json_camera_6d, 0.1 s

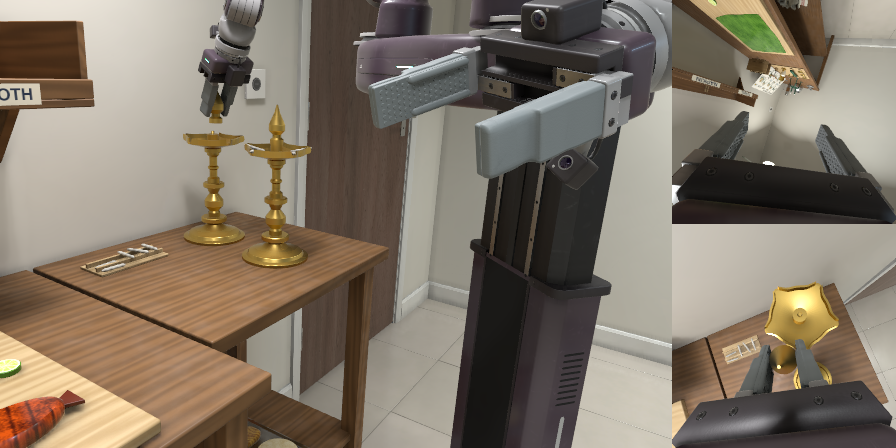R -258 -246 1144, -37 76 54, 70 -15 69, 33. L 59 -60 313, -87 37 -32, 46 39 -80, 94. Base. Camera 403, 5 -96 -28
{"right": {"position": [-0.258, -0.246, 1.144], "rotation": [-0.609, -0.634, 0.477, 0.703, -0.153, 0.695], "gripper": 0.033}, "left": {"position": [0.059, -0.060, 0.313], "rotation": [0.175, 0.844, 0.507, 0.459, 0.386, -0.801], "gripper": 0.094}, "base": [0.000, 0.000, 0.000]}

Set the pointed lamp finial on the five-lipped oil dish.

{"right": {"position": [-0.254, -0.259, 1.180], "rotation": [-0.578, -0.646, 0.498, 0.733, -0.142, 0.666], "gripper": 0.023}, "left": {"position": [0.059, -0.060, 0.313], "rotation": [0.176, 0.843, 0.508, 0.459, 0.386, -0.800], "gripper": 0.094}, "base": [0.000, 0.000, 0.000]}
